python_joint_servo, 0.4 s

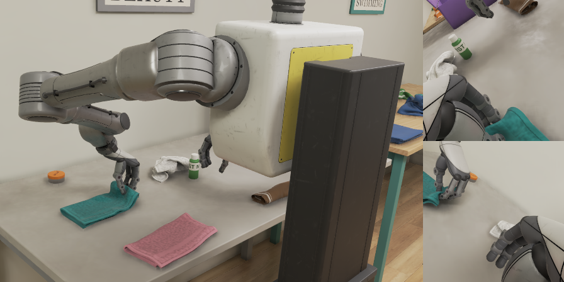R joints 2 57 -38 134 18 -59 50, 470 -257 108, 2 11 -99, 97 24 5, 44, tips 14 21 134, 25 81 135, 6 81 135, -11 81 132. L joints 68 29 -89 82 95 -40 -30, 606 -10 39, -8 10 -99, -2 99 10, 4, tips 18 -43 132, 25 -63 135, 7 -64 135, -12 -59 131. Torso joints 826. Base. Camera -531 801 667, 66 -69 -31, -70 -71 7
right.servo_j([0.041, 0.991, -0.659, 2.335, 0.313, -1.036, 0.876])
right.gripper.move(0.044)
right.move_thumb(0.014, 0.021, 0.134)
right.move_index(0.025, 0.081, 0.135)
right.move_middle(0.006, 0.081, 0.135)
right.move_ring(-0.011, 0.081, 0.132)
left.servo_j([1.192, 0.510, -1.555, 1.439, 1.666, -0.701, -0.520])
left.gripper.move(0.004)
left.move_thumb(0.018, -0.043, 0.132)
left.move_index(0.025, -0.063, 0.135)
left.move_middle(0.007, -0.064, 0.135)
left.move_ring(-0.012, -0.059, 0.131)
torso.move(0.826)
base.move(0.000, 0.000, 0.000)

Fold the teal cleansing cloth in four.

right.servo_j([0.041, 0.992, -0.659, 2.334, 0.313, -1.035, 0.876])
right.move_index(0.025, 0.080, 0.135)
right.move_ring(-0.011, 0.080, 0.132)
left.servo_j([1.180, 0.545, -1.515, 1.468, 1.703, -0.702, -0.562])
left.gripper.move(0.000)
left.move_thumb(0.018, -0.059, 0.126)
left.move_index(0.023, -0.051, 0.131)
left.move_middle(0.006, -0.057, 0.132)
left.move_ring(-0.012, -0.058, 0.131)
